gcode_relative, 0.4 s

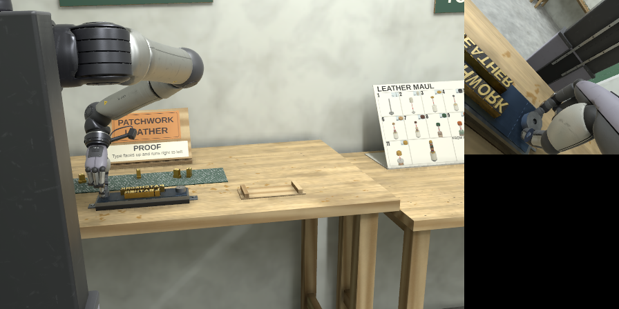R 350 -92 36, -1 -1 -100, -100 7 1, 11, tips 12 23 104, 13 55 105, 6 38 53, -9 36 47. Base. Camera -767 -273 435, 95 -12 -28, -14 -99 -3

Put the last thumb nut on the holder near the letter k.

G91 G1 X0.4 Y0.3 Z-0.9 A0.2 B0.3 C-43.2 S0.0
